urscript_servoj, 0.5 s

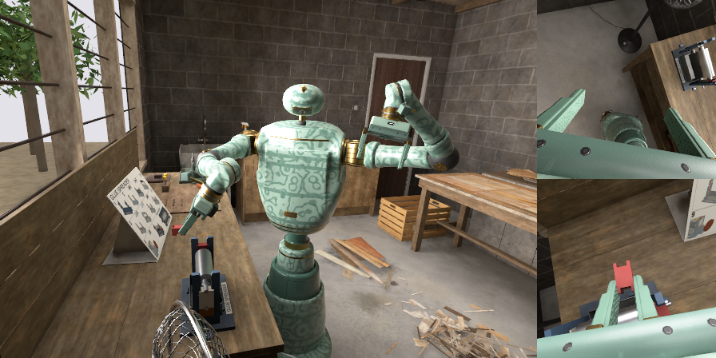R joints 88 10 -75 58 92 -136 -28, 640 -186 225, 27 -51 -82, -88 -47 1, 20. L joints 103 71 -47 120 -132 143 1, 378 329 442, 40 -13 -91, 5 -99 16, 110. Torso joints 369. Base. Camera 1317 326 616, -90 -34 -27, -36 93 4
servoj([1.5341, 0.1707, -1.3079, 1.0122, 1.6137, -2.3747, -0.4953]) # right
rq_move(208) # right
servoj([1.7939, 1.2399, -0.8207, 2.0887, -2.3012, 2.4974, 0.0121]) # left
rq_move(0) # left
set_torso([0.369])
set_base([0.000, 0.000, 0.0000])

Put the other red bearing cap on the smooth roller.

servoj([1.5335, 0.1754, -1.3076, 1.0195, 1.6166, -2.3770, -0.4918]) # right
rq_move(255) # right
servoj([1.7966, 1.2378, -0.8211, 2.0909, -2.3023, 2.5004, 0.0141]) # left
set_base([0.045, 0.042, 0.0865])
